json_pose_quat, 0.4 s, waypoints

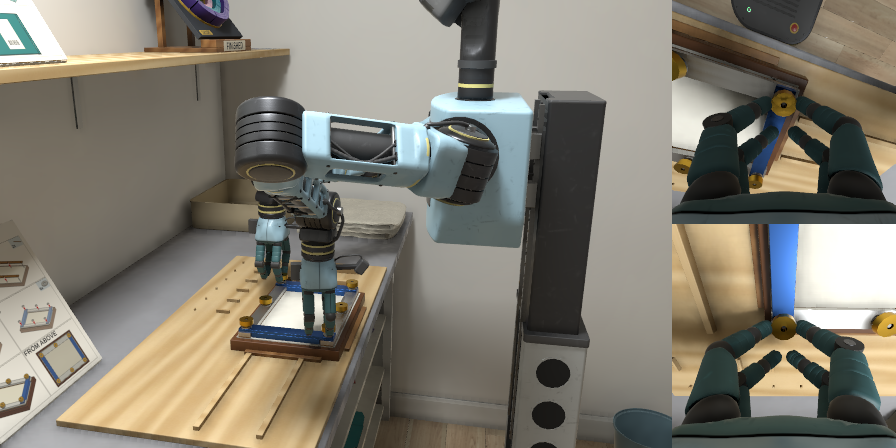R 470 -120 893, 0 1 -100, -2 100 1, 21, tips 19 -18 131, 19 19 131, -19 10 129, -19 -10 128. L 309 116 893, 0 1 -100, -30 95 0, 21, tips 19 18 131, 19 -19 131, -19 -14 129, -19 12 129. Base. Camera 56 1143 1403, 20 -94 -29, -98 -21 0
{"right": {"position": [0.470, -0.120, 0.893], "rotation": [0.000, 0.009, -1.000, -0.003], "gripper": 0.021, "thumb": [0.019, -0.018, 0.131], "index": [0.019, 0.019, 0.131], "middle": [-0.019, 0.010, 0.129], "ring": [-0.019, -0.010, 0.128]}, "left": {"position": [0.309, 0.116, 0.893], "rotation": [0.000, -0.152, 0.988, 0.003], "gripper": 0.021, "thumb": [0.019, 0.018, 0.131], "index": [0.019, -0.019, 0.131], "middle": [-0.019, -0.014, 0.129], "ring": [-0.019, 0.012, 0.129]}, "base": [0.000, 0.000, 0.000]}

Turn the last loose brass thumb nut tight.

{"right": {"position": [0.469, -0.119, 0.893], "rotation": [-0.004, 0.021, -1.000, -0.004], "gripper": 0.007, "thumb": [0.019, -0.018, 0.130], "index": [0.019, 0.017, 0.131], "middle": [-0.019, 0.010, 0.128]}, "left": {"position": [0.309, 0.116, 0.892], "rotation": [0.000, -0.153, 0.988, 0.003], "gripper": 0.019, "ring": [-0.019, 0.013, 0.129]}}
